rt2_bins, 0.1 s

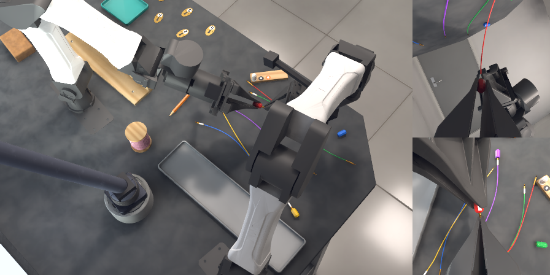R 342 -77 120, -33 48 -81, 84 55 -2, 2. L 325 -49 119, 52 -78 -34, 79 29 54, 11. Camera -44 -473 1073, 22 40 -89, 77 -64 -9

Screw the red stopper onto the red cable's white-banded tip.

0 128 128 128 128 128 128 255 128 128 128 152 95 111 225
